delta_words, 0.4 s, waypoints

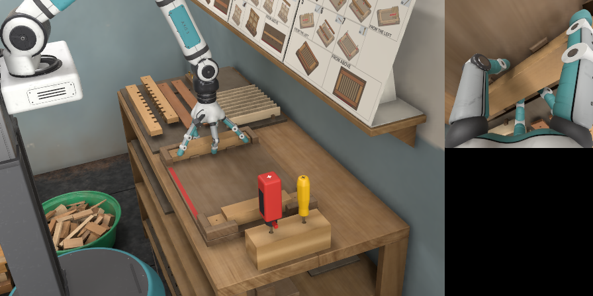R -105 848 1485, -3 100 -7, -33 6 94, 61, tips 0 -39 146, 106 -35 135, 21 32 146, -20 33 146, -107 -35 134. Base. Camera 882, -4 50 86, 100 8 0

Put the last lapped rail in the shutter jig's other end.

R up 11 away 1 tipaway 1 open 5t500500500i508498494m501500500r490501501l493498494 B500500500
